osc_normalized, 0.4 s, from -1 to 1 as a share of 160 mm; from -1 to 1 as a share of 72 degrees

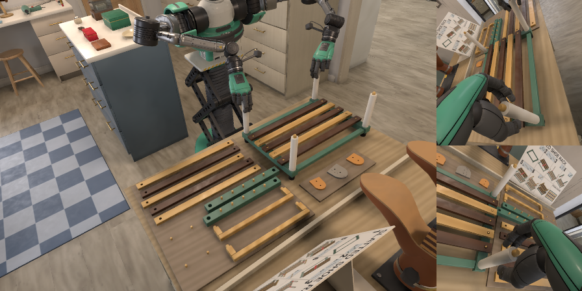R 537 -198 184, -2 0 -100, 95 -33 -2, 32, tips 15 22 124, 24 70 125, 6 70 125, -10 41 60, -22 40 55. L 537 202 184, -2 1 -100, -40 92 2, 32, tips 15 -23 125, 23 -70 125, 6 -70 125, -10 -41 61, -22 -40 55. Base. Camera 1360 -763 839, -68 35 -65, 53 84 -11

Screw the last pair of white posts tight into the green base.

[-0.002, 0.010, -0.004, 0.005, -0.002, 0.487, 0.33, -0.002, 0.009, -0.001, 0.000, 0.000, 0.000, 0.006, 0.002, -0.001, 0.000, -0.003, 0.016, 0.000, -0.008, 0.023, 0.002, 0.001, -0.004, 0.002, -0.001, 0.490, 0.34, 0.000, 0.000, 0.000, 0.000, 0.000, 0.000, 0.000, 0.000, 0.000, 0.001, 0.013, 0.020, 0.002, 0.004, 0.018, 0.000, 0.000, 0.000]
